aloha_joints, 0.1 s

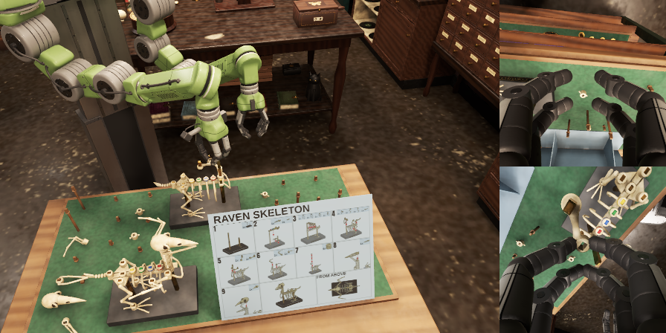R joints -27 47 41 22 125 143 -35, 607 73 277, -2 1 -100, -99 -10 2, 10, tips 18 -13 146, 18 13 146, -18 5 146, -18 -5 146. L joints 19 -17 66 73 129 147 -11, 489 300 182, 19 -9 -98, 44 90 0, 24, tips 18 20 147, 18 -20 146, -18 -19 146, -18 19 146. Torso joints 839. Base. Camera 1314 -307 979, -59 42 -69, 61 79 -4
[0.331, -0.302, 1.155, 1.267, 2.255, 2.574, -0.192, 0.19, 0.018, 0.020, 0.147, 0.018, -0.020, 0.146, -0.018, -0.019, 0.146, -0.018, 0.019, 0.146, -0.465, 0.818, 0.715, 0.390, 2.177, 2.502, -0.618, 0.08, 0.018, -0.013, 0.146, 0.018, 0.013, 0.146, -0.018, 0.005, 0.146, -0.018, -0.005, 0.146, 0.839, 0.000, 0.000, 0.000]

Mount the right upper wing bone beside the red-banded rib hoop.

[0.331, -0.303, 1.174, 1.261, 2.233, 2.602, -0.213, 0.19, 0.018, 0.020, 0.147, 0.018, -0.020, 0.146, -0.018, -0.020, 0.146, -0.018, 0.020, 0.146, -0.491, 0.961, 0.537, 0.353, 2.299, 2.334, -0.471, 0.00, 0.018, 0.005, 0.136, 0.018, -0.014, 0.131, -0.018, -0.020, 0.129, -0.018, 0.023, 0.128, 0.833, 0.000, 0.000, 0.000]
